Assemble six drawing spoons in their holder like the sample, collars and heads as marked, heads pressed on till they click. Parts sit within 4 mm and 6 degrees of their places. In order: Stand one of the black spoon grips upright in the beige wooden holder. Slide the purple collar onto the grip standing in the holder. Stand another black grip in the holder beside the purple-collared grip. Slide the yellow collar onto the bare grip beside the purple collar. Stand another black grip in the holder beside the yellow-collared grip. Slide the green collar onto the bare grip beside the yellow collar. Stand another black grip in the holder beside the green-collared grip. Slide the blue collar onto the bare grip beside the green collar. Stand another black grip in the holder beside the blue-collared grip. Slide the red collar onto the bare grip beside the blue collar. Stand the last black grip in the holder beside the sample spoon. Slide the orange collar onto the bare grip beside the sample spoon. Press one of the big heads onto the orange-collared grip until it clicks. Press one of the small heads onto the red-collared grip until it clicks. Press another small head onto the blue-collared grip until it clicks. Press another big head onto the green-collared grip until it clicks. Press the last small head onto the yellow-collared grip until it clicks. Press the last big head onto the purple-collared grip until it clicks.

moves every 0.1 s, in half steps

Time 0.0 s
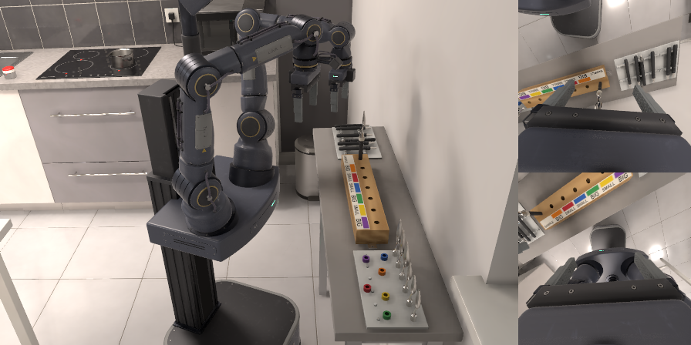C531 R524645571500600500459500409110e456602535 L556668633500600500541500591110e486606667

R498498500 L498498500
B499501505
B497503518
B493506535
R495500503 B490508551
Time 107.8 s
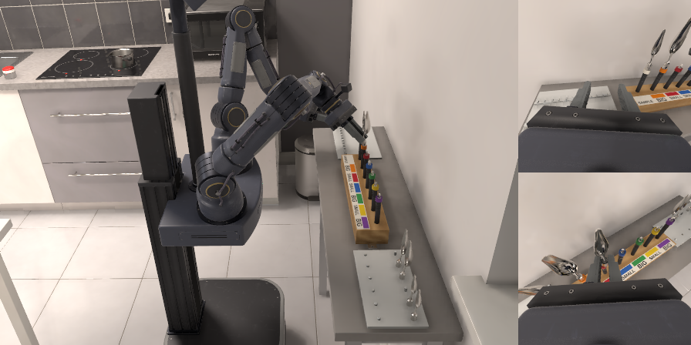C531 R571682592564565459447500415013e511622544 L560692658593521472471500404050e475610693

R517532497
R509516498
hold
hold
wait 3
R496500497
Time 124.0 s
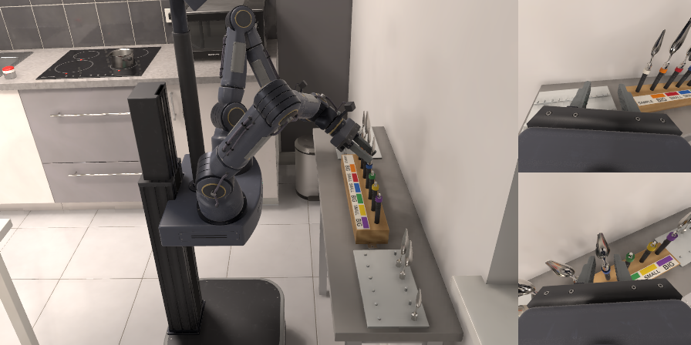C531 R574687576573559466458501409034e502619531 L560692658593521472471500404050e474610693

R504464499495470483500
R504462501495468483500
R504462501495468485500
R502462500495470485500
R502466500495472485500
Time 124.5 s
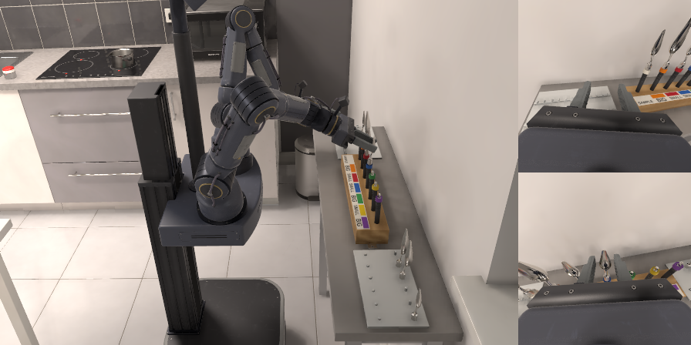C531 R576677576589545489487501401034e489614524 L560692658593521471471500404050e475610693

R500474502496478489500
R500482502497486493500
hold
R498496500500498498500
hold
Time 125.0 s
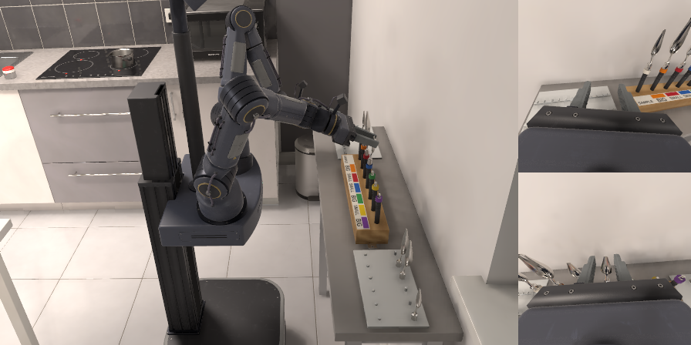C531 R576674577591541496496500400034e483613523 L560692658593521472471500404050e475610693

R498498500500500500466
R498500500
hold
hold
hold
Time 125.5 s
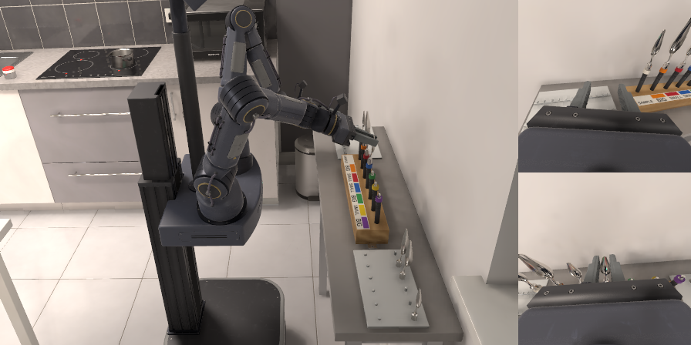C531 R576674577591541496496500400018e483613523 L560692658593521472471500404050e475610693

hold
hold
hold
R492500500499500496500
R487504503495500493500
R487514502496500497500
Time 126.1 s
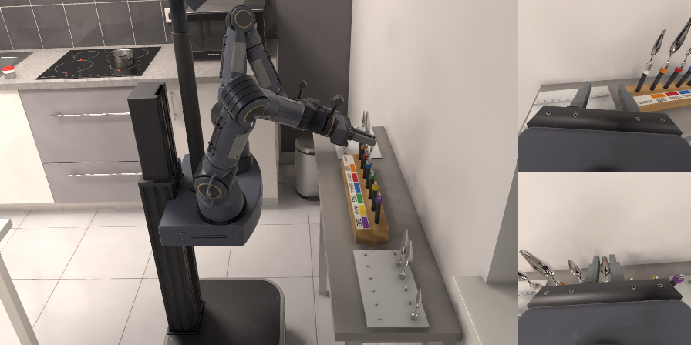C531 R575674577593537495496498400018e483613523 L559692658593521472471500404050e475610693

R494526499499500506500
R497536495502500511500
R497540495502500513500
R497542495
hold
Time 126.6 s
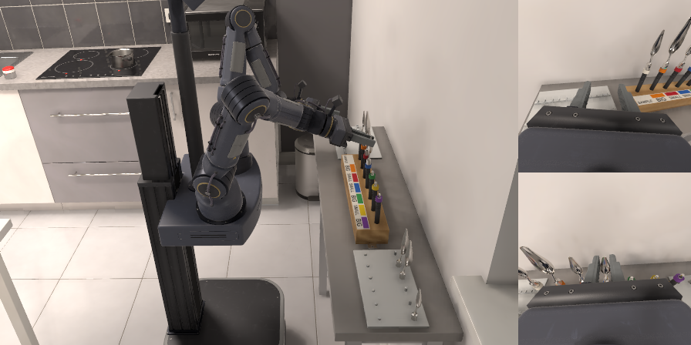C531 R574675577593538496496497400018e485613523 L559692658593521472471500404050e475610693

hold
hold
R497530493500502508500
R497516495502502502500
R495506497500502500500
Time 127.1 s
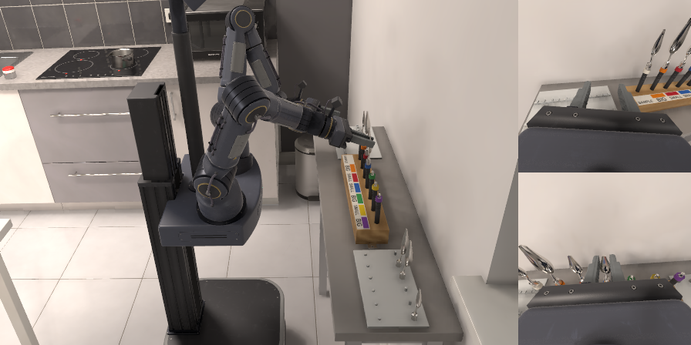C531 R574675577593537495496498400018e484613523 L559692658593521472471500404050e475610693

R494498499498500498500
R496496499
hold
R504496499500502502500
R509498498501500506518
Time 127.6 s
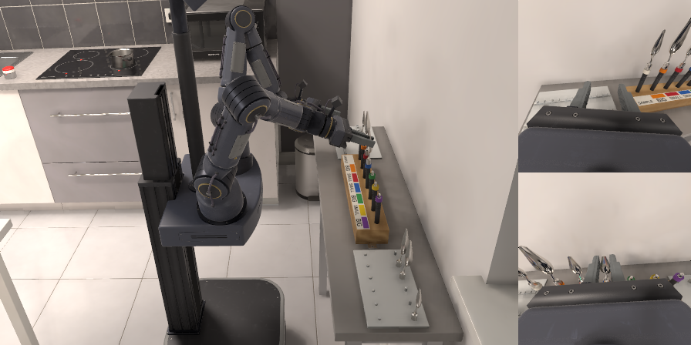C531 R574675577593537495495497400018e484613523 L560692658593521472471500404050e475610693

R506498499
hold
R498498500
hold
hold
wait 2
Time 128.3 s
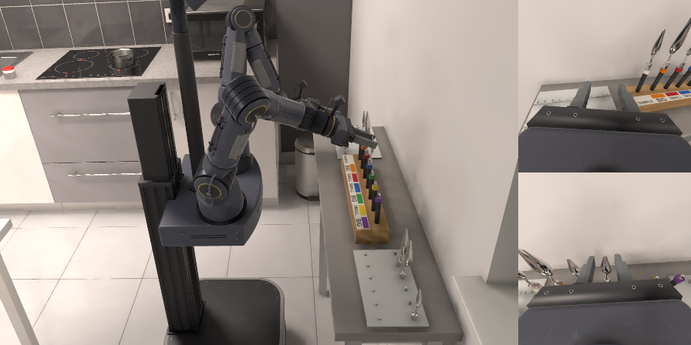C531 R575675577592539495496498400036e484613523 L560692658593521472471500404050e475610693

R484494501
R467490500
R456498485500502500500
R455514462502504502500
R458536436503510507500
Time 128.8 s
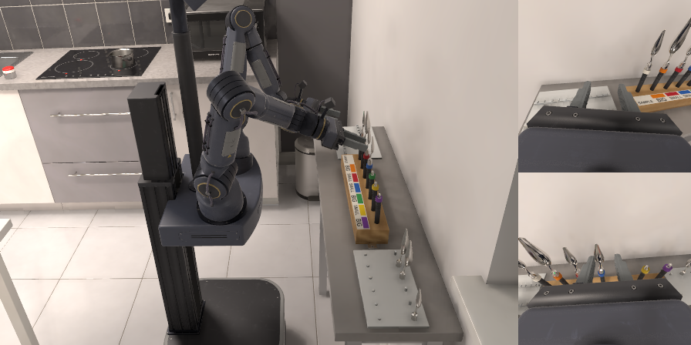C531 R568675574592540494495498400036e475610523 L559692658593521472471500404050e475610693

R462554417504516509486
R468562406504520511500
R474562405504520511500
R479562402504522511500
R485562403504522511500
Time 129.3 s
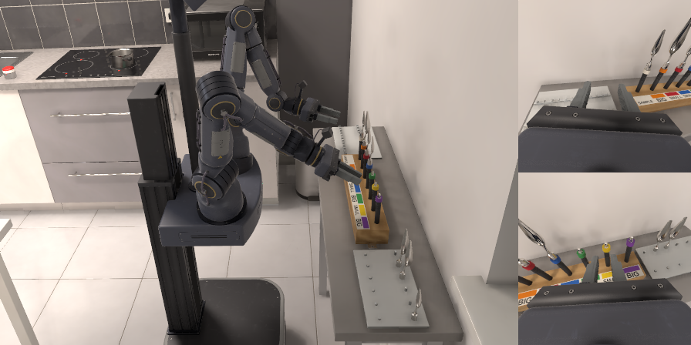C531 R560692548585549480476501403022e468609522 L560692658593521472471500404050e475610693

R490560400504522511500
R496556399504520511500
R505554397504520511500
R512552398504520511500
R523550398504520511500
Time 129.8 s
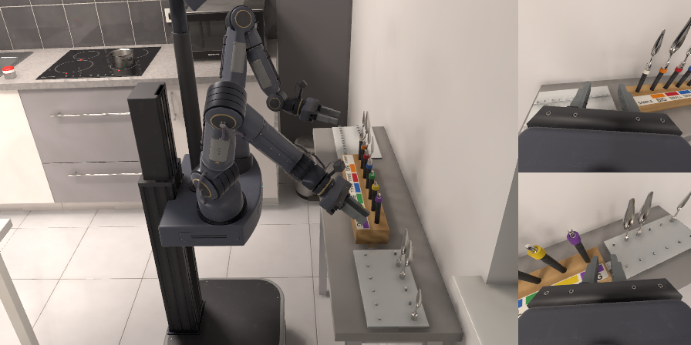C531 R562707521575558467459501409022e473613516 L560692658593521472471500404050e475610693

R532546402504520511500
R543540411504520511500
R549536420504518509500
R542528443e537536471
R529520465500504502500
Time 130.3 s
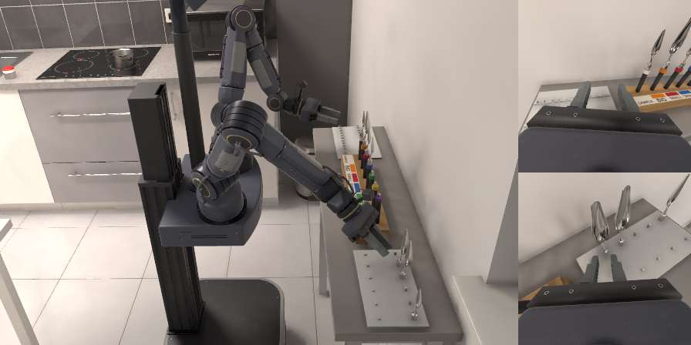C531 R573717501565564460447500415022e483622508 L560692658593522472471500404050e475610693

R513508484
hold
R500498502
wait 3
R498498502
hold
hold
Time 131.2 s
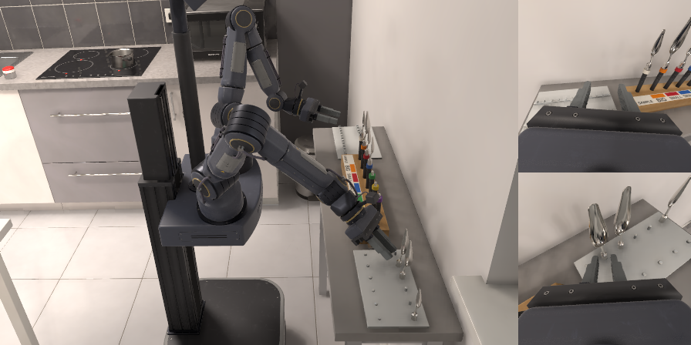C531 R574717500565564459447500415022e485624506 L560692658593521472471500404050e475610693

R509506498
R516516491
R519520487
R517518487
R512512492
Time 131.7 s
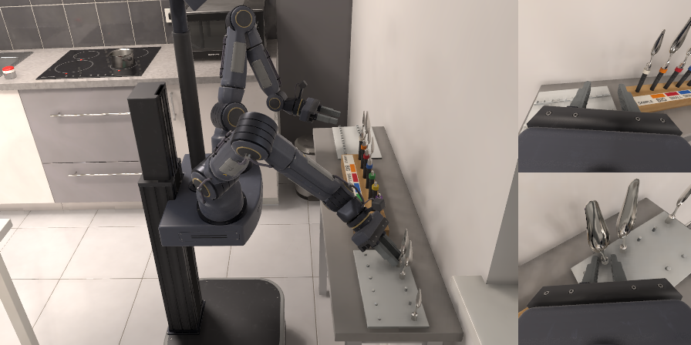C531 R579722498565564459447500415022e488628504 L560692658593522472471500404050e475610693

R509508494
R505504497
hold
hold
R498498500500500500478
hold
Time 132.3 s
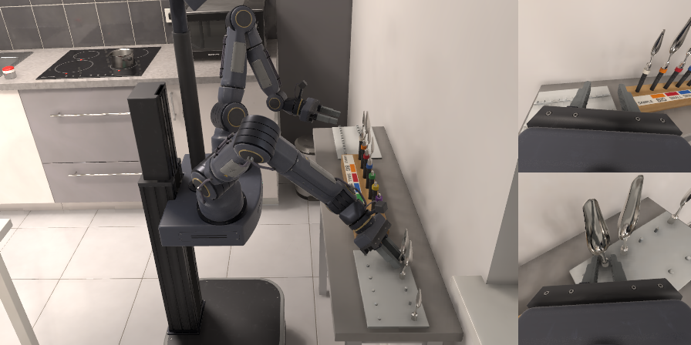C531 R580723497565564459447500415022e490629503 L560692658593521472471500404050e475610693

hold
hold
hold
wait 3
R498480502
R495460503
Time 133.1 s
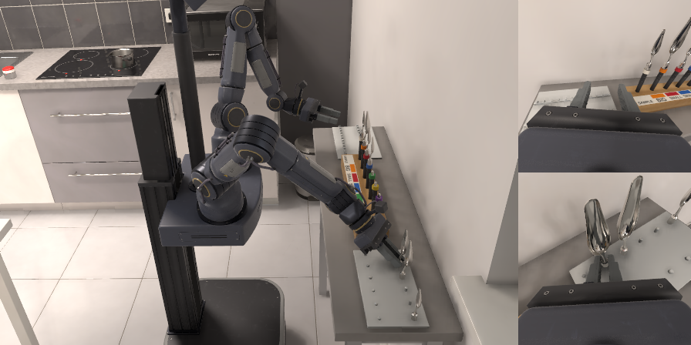C531 R580723497565564459447500415013e489628504 L560692658593521472471500404050e475610693

R482450517500500498500
R465452534
R448458555
R438460573500500498500
R440462586
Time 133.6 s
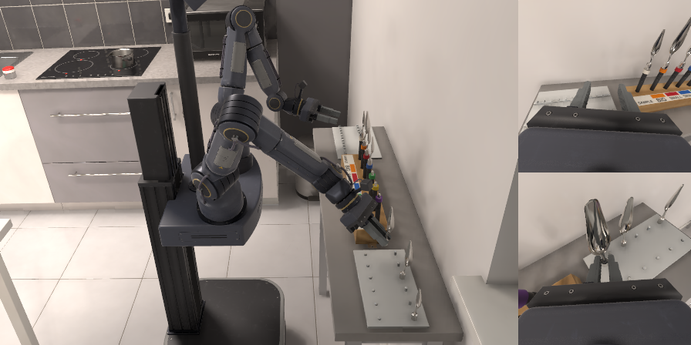C531 R570710508566564460447501415013e480618511 L560692658593521472471500404050e475610693

R447464591
R460462596498502498500
R470456600
R484454599
R498450600500500498500
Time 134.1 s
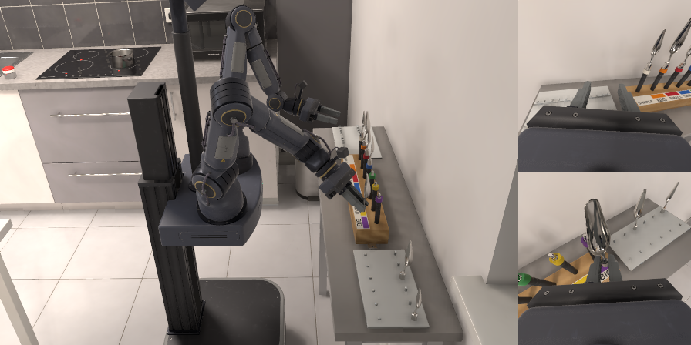C531 R561701530566562458446501416013e476612520 L560692658593521472471500404050e475610693

R515448599
R526448593500500498500
R539450588
R547454581500500498500
R539476557e560522516
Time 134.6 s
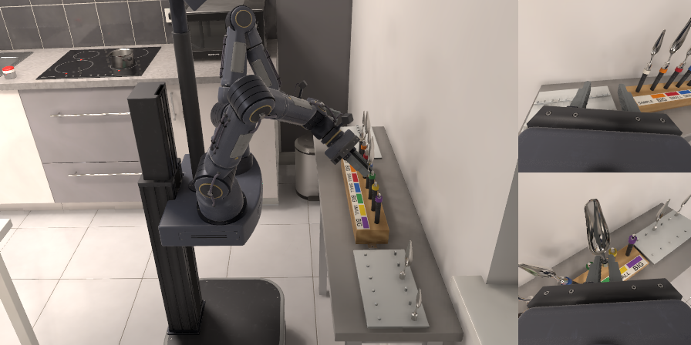C531 R569687557567562458446502416013e489614525 L560692658593522472471500404050e475610693

R528494534
R513500515
hold
R498500498
R498500498
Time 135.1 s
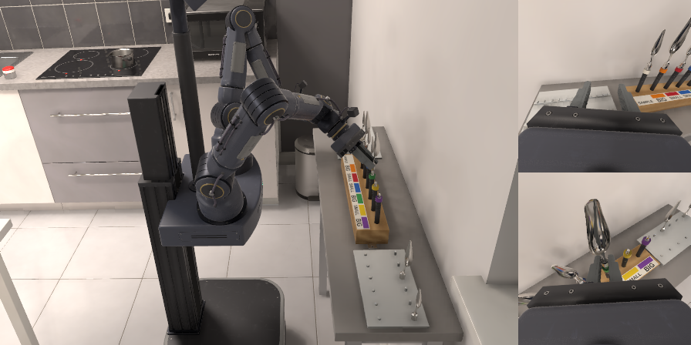C531 R573686561567561459446502416013e495616527 L559692658593521472471500404050e475610693

hold
hold
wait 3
R498506498
R498512498
R498514500
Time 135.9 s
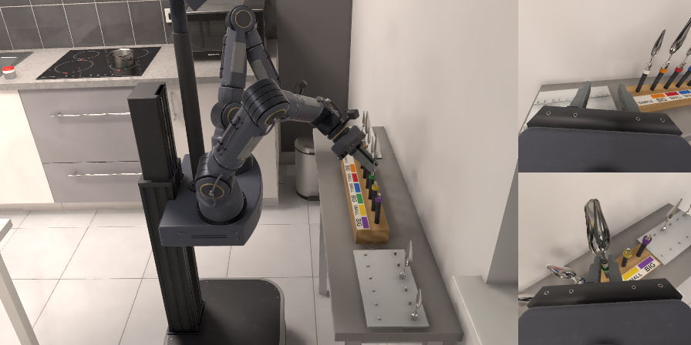C531 R573688561567561458446502416013e495617527 L560692658593521472471500404050e475610693

R498510500
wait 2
R498502500
hold
R498504500
R498516498502500502500
R496528497503500505500
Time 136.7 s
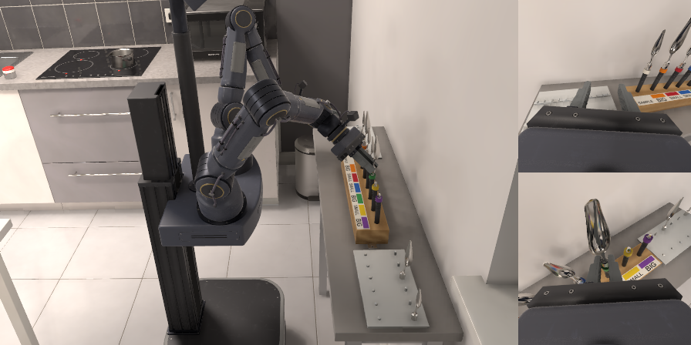C531 R573689561567561458446502416013e497617527 L559692658593521472471500404050e475610693

R496524497
R496520497
hold
hold
R492506498500500498500
R490500500499500494500
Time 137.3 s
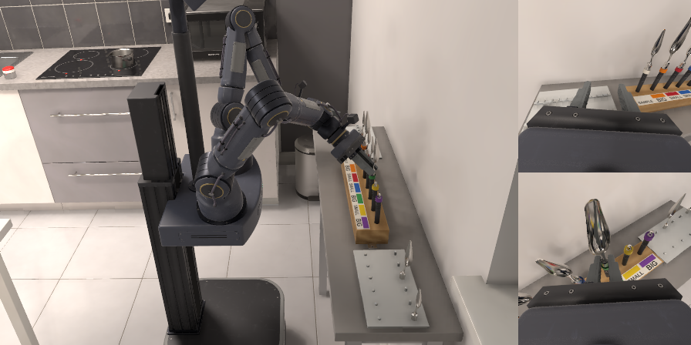C531 R572691561568561459446503416013e497618527 L560692658593521472471500404050e475610693

R494498499
R502500498501500504512
hold
hold
hold
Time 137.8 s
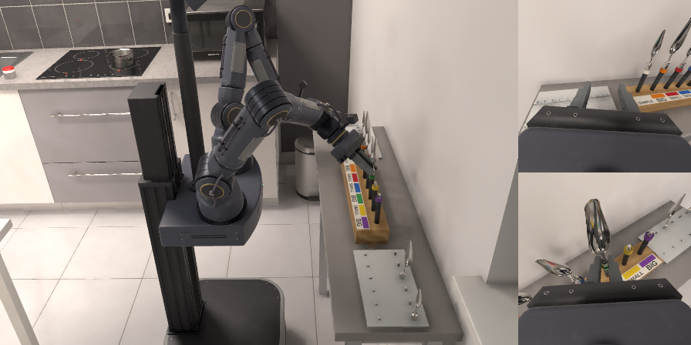C531 R572691561568561459446503416014e497618527 L560692658593521472471500404050e475610693

hold
hold
R498498500
hold
hold
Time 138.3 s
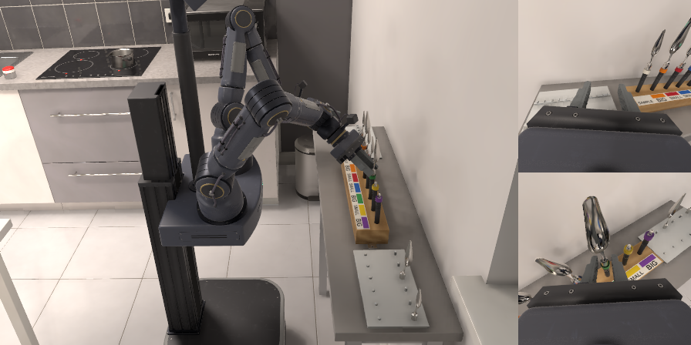C531 R572691561568561459446503416025e497618527 L560692658593521472471500404050e475610693

R489488506
R476480507
R465476491500498502500
R462478466501496504500
R465488430503494507500
